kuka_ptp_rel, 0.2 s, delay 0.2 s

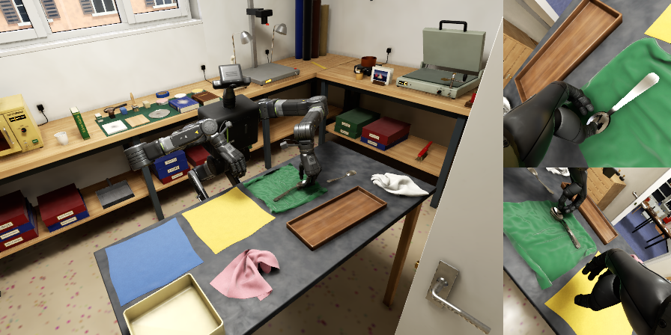R joints 123 68 -84 138 87 -79 53, 385 -196 116, 0 0 -100, 94 33 0, 39, tips 15 20 127, 22 76 128, 4 71 127, -12 58 118, -26 63 108. L joints 113 19 -94 80 90 -81 51, 561 30 53, -34 5 -94, -92 18 34, 19, tips 15 -30 124, 23 -64 125, 7 -64 125, -10 -41 66, -21 -39 59. Torso joints 177. Base. Camera 1319 -738 823, -70 46 -54, 59 80 -8

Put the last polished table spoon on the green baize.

R: GRIP(96.0)
R: SET_index({index_x -0.1, index_y 2.1, index_z -0.8})
R: SET_ring({ring_x 0.8, ring_y -0.2, ring_z 0.1})
R: SET_little({little_x -1.0, little_y 0.2, little_z -8.0})
